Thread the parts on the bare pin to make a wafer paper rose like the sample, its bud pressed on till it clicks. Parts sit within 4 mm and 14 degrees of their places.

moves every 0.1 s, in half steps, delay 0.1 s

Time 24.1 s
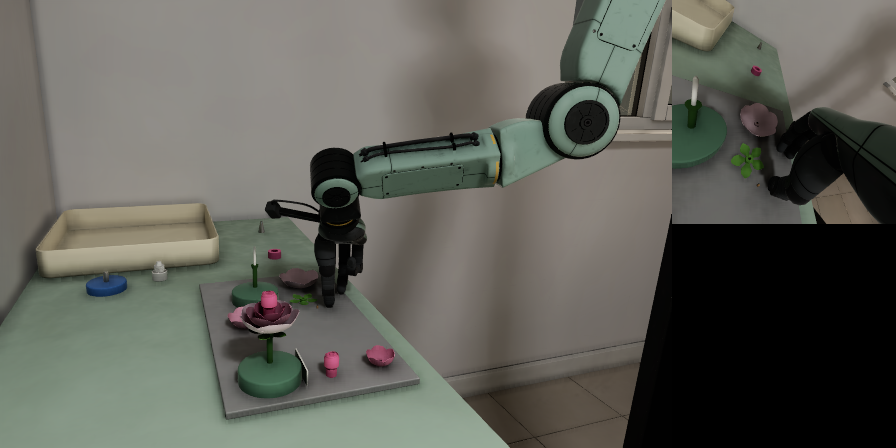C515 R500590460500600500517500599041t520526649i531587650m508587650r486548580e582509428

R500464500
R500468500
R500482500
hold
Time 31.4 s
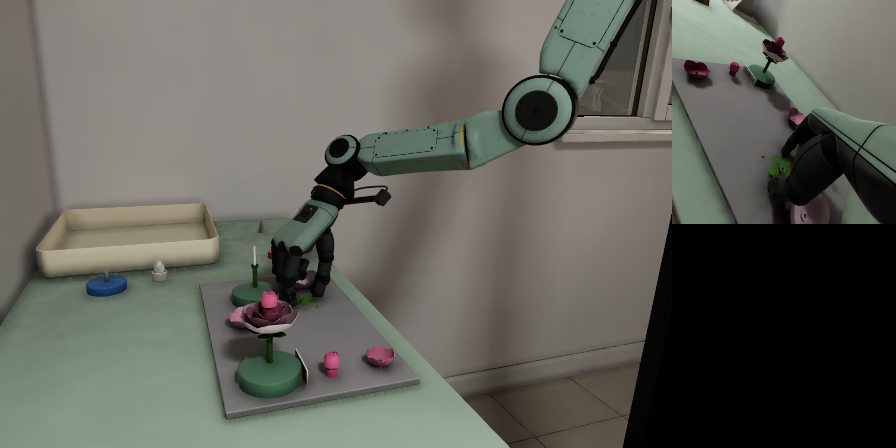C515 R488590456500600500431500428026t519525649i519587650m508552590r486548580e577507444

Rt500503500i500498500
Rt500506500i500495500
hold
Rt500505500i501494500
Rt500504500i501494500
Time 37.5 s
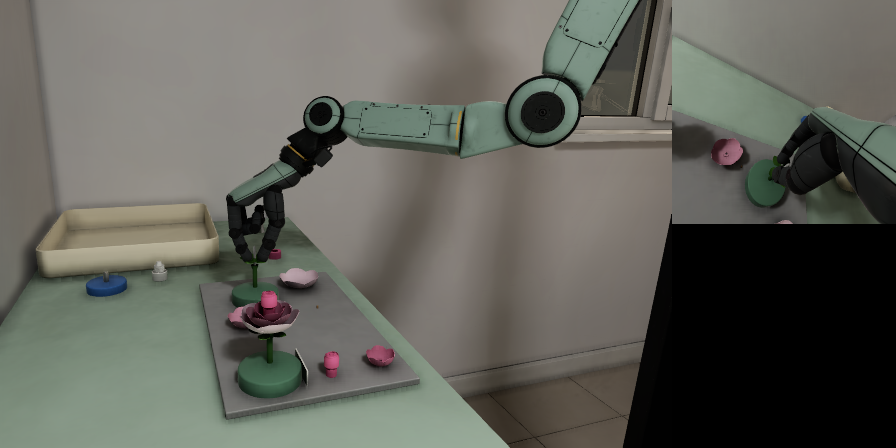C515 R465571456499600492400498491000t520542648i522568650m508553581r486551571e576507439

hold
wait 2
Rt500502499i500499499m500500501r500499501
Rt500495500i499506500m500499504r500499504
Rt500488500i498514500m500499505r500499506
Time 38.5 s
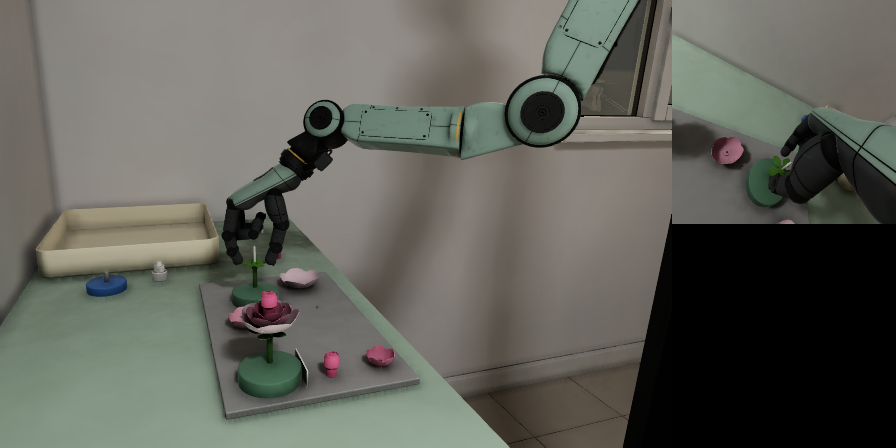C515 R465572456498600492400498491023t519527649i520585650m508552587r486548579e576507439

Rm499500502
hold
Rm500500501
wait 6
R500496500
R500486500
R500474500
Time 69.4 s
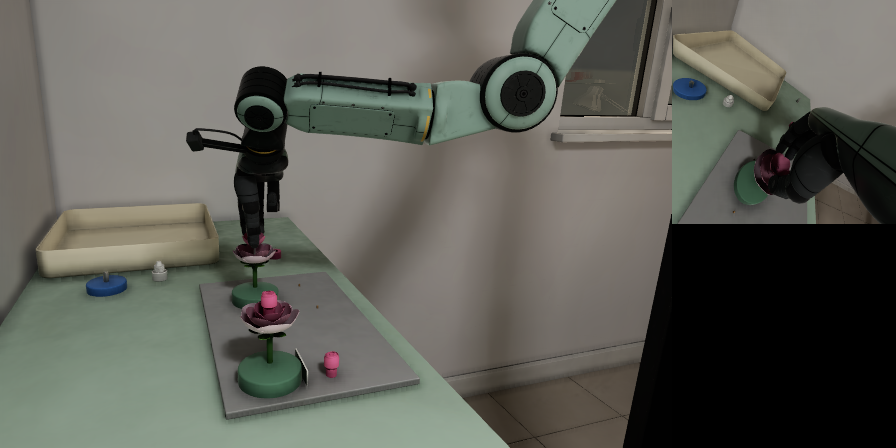C515 R465562457502600502481498598037t520528649i531583650m508584650r486549578e560501427

R500510500
R500508500
R500506500
hold
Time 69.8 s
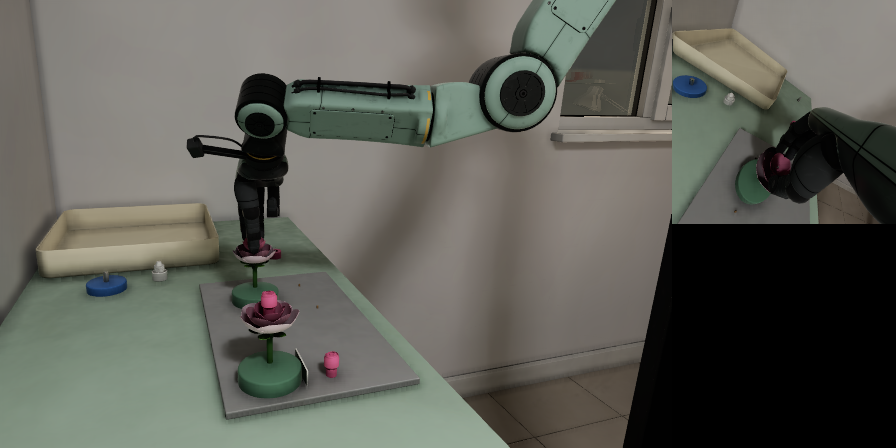C515 R465564457502600502481498598037t520528649i531583650m508584650r486549578e560501427

hold
hold
Rt500501500
Rt501500500m500499500
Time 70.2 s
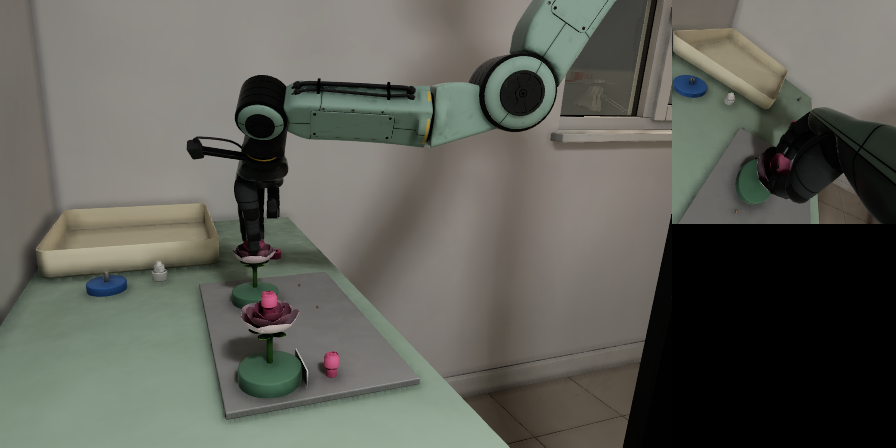C515 R465565457502600502481498598037t520528649i531583650m508584650r486549578e560501427

Rt500499500i500501500m500501500
hold
Rt500498500i500502500m500502500
Ri500502500m500502500
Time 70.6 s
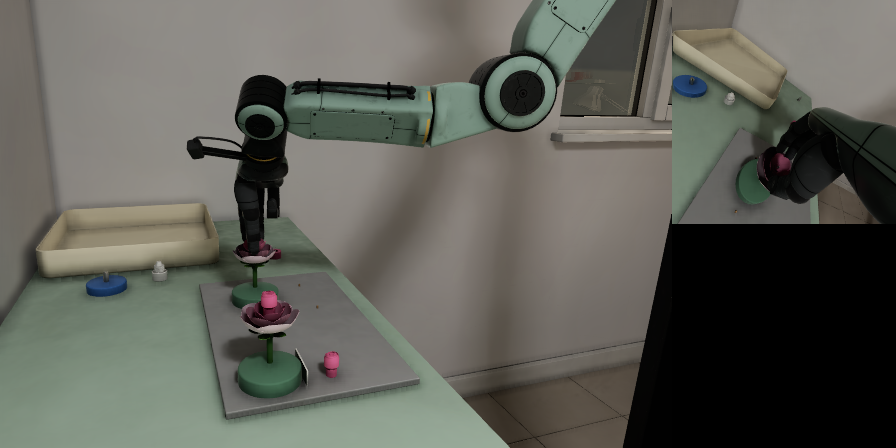C515 R465565457502600502481498598039t520527649i531584650m508585650r486549578e560501427

Rt500498500i500503500m500503500r500500501
hold
Rr500500501
Rr500500501
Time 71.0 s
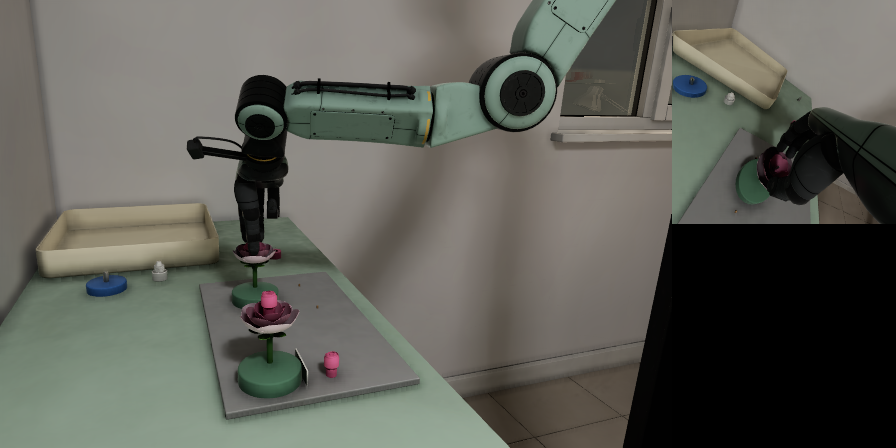C515 R465565457502600502481498598044t520525649i531587650m508588650r486549579e560501427

hold
hold
R500496500
R500490500
R500486500
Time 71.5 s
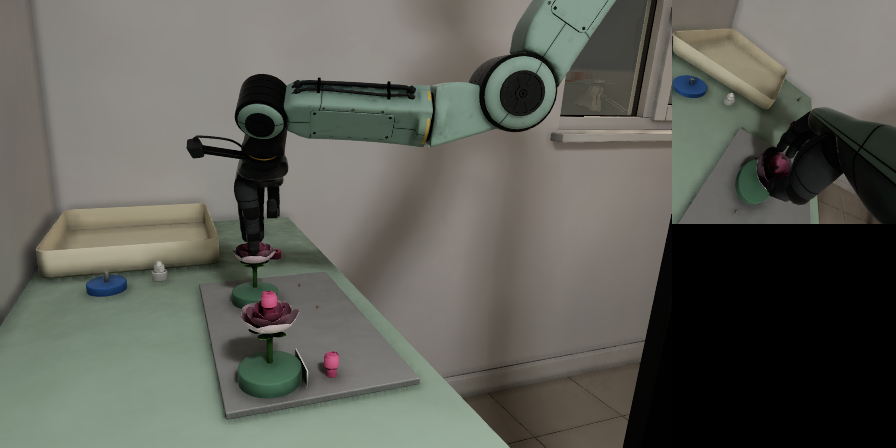C515 R465564457501600502481498598044t520525649i531588650m508588650r486549579e560501427

R500484500t499500500
R500486500
hold
hold
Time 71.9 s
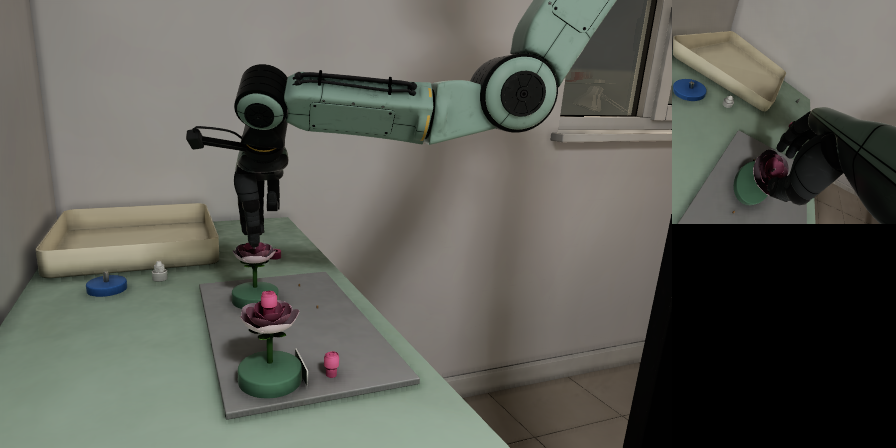C515 R465561457501600502481498598044t519525649i531588650m508588650r486549579e560501427

hold
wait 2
R505482494t500505500i500496500m500496500
R509464487t500506500i500494500m500494500
R522464462498502501500t500502500i500499500m500499500
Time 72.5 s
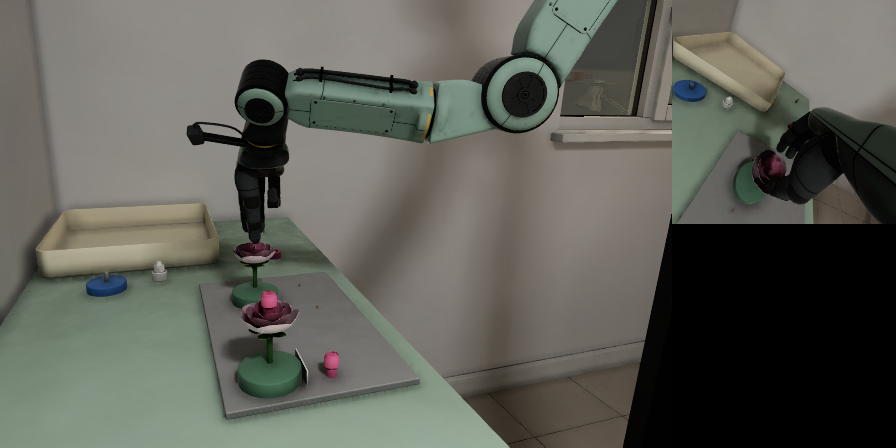C515 R465558456501600502481498598039t519527649i531585650m508586650r486549579e560501427

R536474439t501508498i499496499m500496498r500500499
R546490422500502500500t500501500i500498500m500498500r500500501
R550508415m500498500r500500501
R551516412499504498500
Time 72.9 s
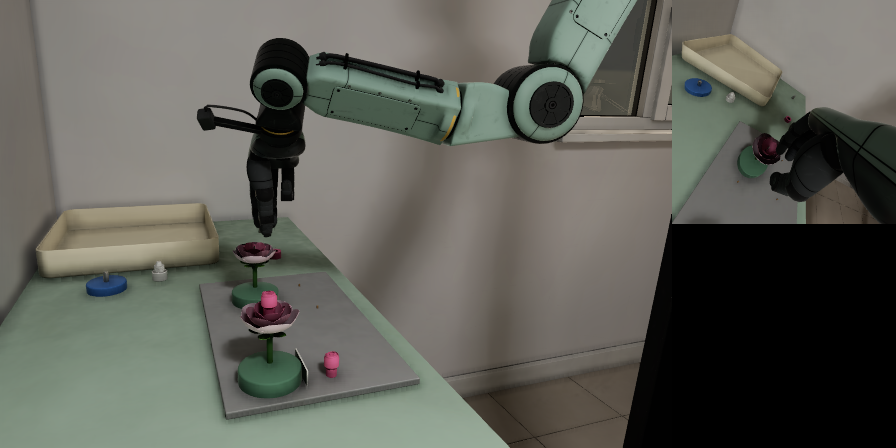C515 R474554442500600502483498598031t520532648i531581650m508582650r486548580e567504424

R552518414498504499500
R552520414498504501500
R552520414
R551520412498502499500
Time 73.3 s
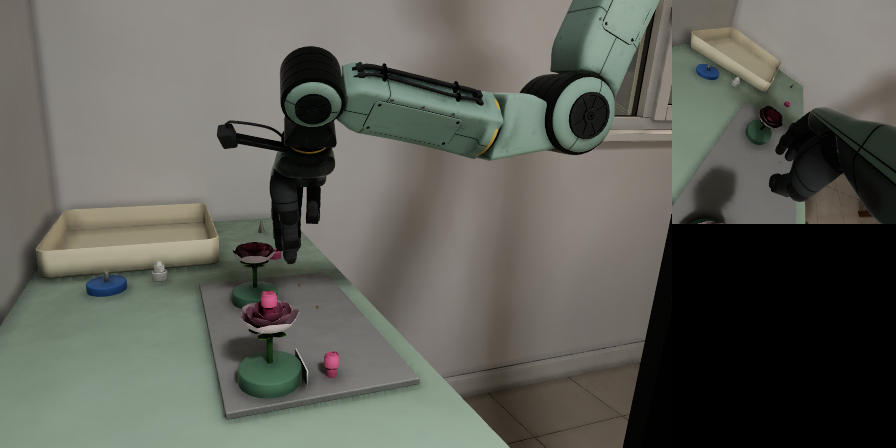C515 R485558423500600502485498599032t519530649i531581650m508582650r486549580e575507419

R552522414498504499500
R549532419
R545546424498502499500
R535560440498502499500
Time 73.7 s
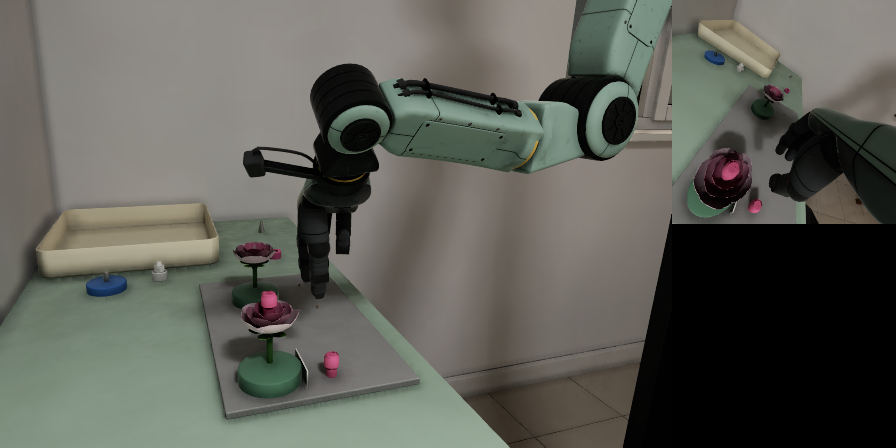C515 R496564405499600501487499599032t519530649i531581650m508582650r486549580e580508415

R524566462498502499500
R511556480
R504540493
R501522498
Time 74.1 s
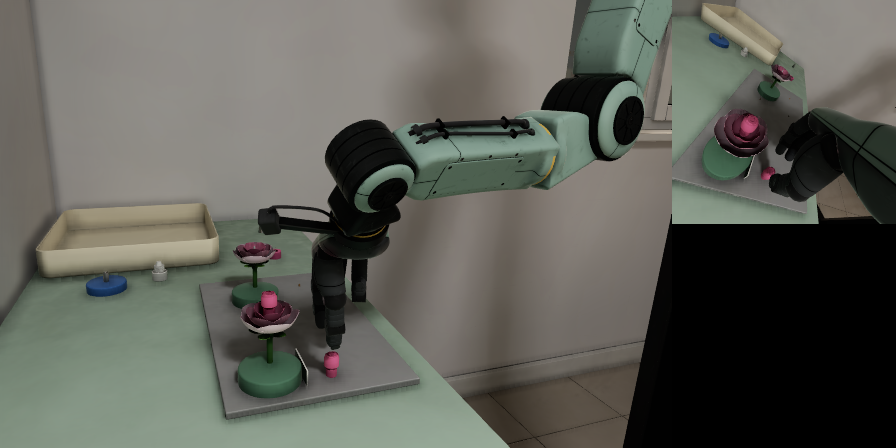C515 R500577398500600501488499599032t519530649i531581650m508582650r486549580e581508412

hold
hold
hold
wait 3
R500510500
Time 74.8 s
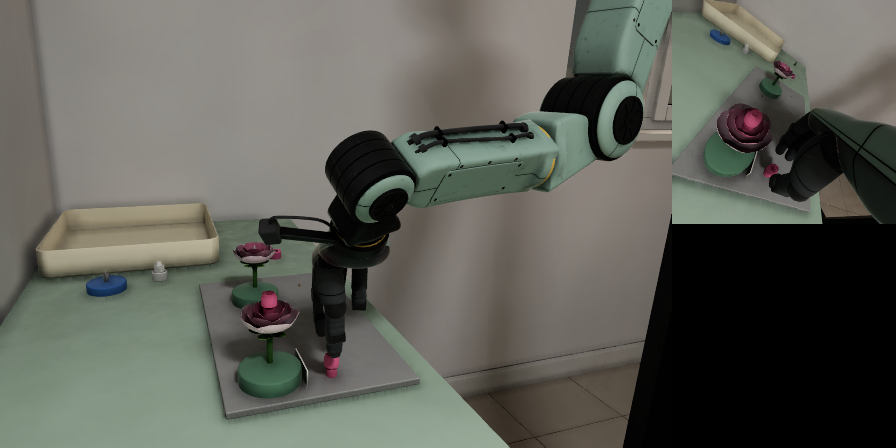C515 R501578398500600500488500599032t519530649i531581650m508582650r486549580e581508412

R500520500
R501526502
R500528500
R500524500
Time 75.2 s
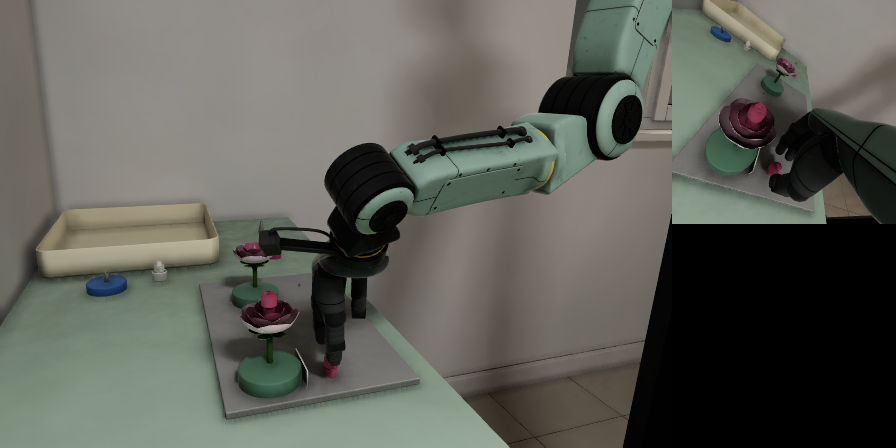C515 R501582398500600500488500599032t519530649i531581650m508582650r486549580e580508411

R500518500
hold
hold
hold
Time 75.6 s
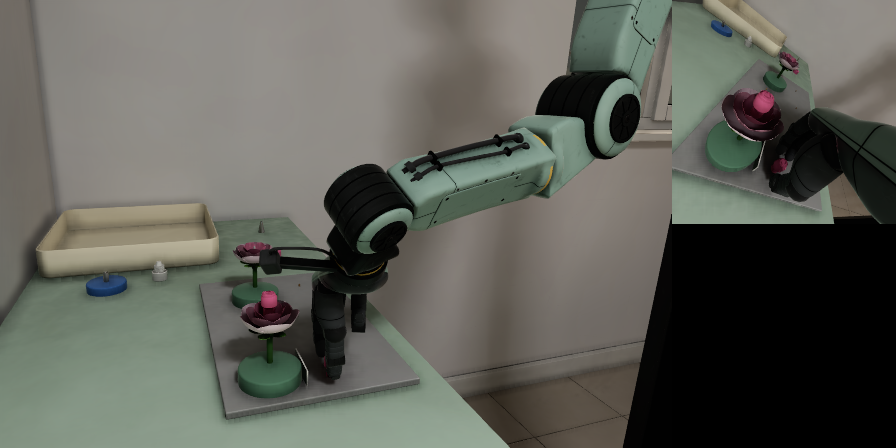C515 R501586398500600500488500599032t519530649i531581650m508582650r486549580e579507411

hold
R500500500t500504500i500496500m500497500
Rt500506500i500494500m500495500
Ri500494500m500495500
Rt500505500i500494500m500495500
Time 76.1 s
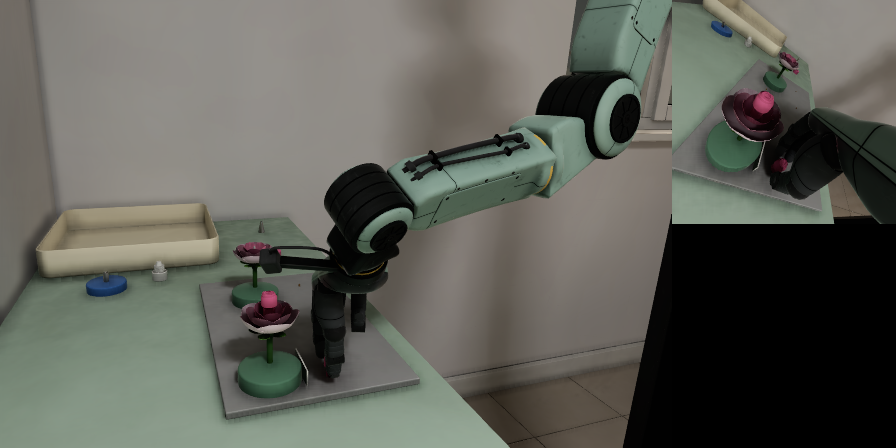C515 R501586398500600500488500599024t519535649i531577650m508578650r486549580e579507411

Rt500505500i500494500m500495500
Rt500505500i500494500m500495500
Rt500505500i500494500m500495500
Rt500502499i500498499m500499499
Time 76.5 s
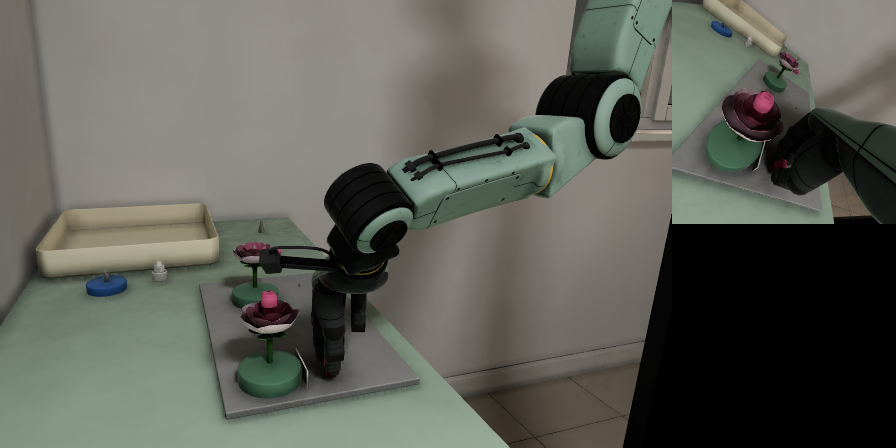C515 R501586398500600500488500599014t519539649i531571651m508573650r486549580e579507411

Rt501516495i498492497m499494497r500500498
Rt503531488i497486494m499487494r500500496
Rt505540481i496480491m499482491
Rt505537483m499481491r500500496
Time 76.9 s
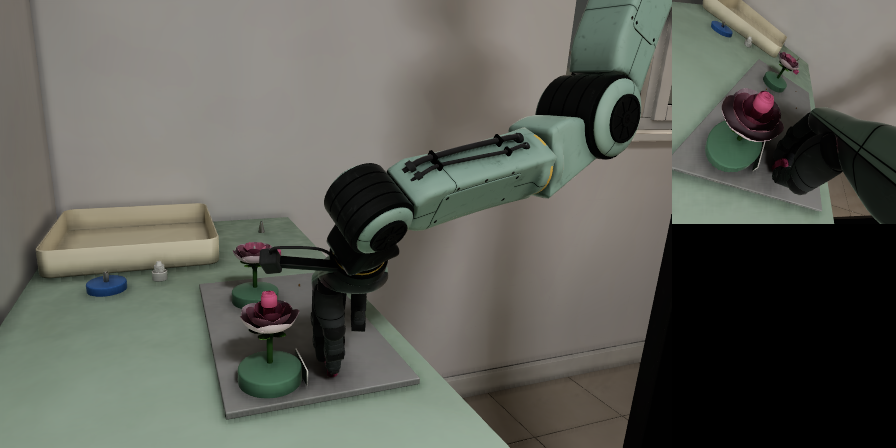C515 R501586398500600500488500599009t519542648i531569650m508572650r486549577e579507411

Rr500500497
Ri495482492m498480490r500500497
Rt505536483r500501497
hold
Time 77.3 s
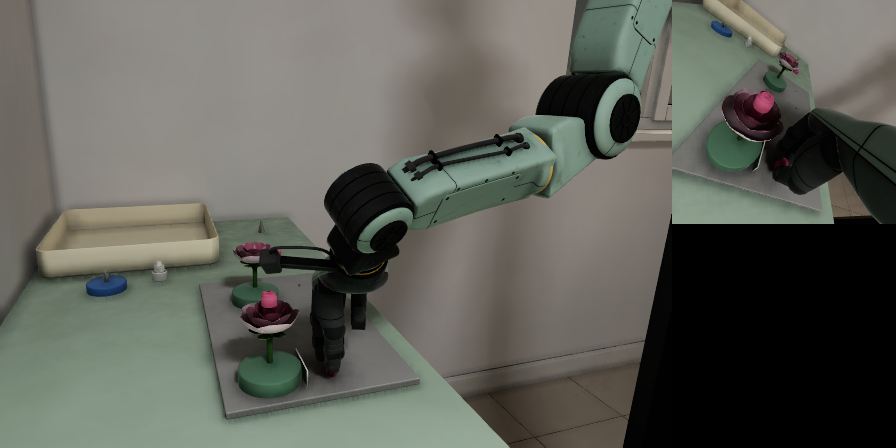C515 R501586398500600500488500599008t519543648i531568650m509572650r486549573e579507411

Rr500501497
R500496500
R500486500i496481492r500501497
R497474505
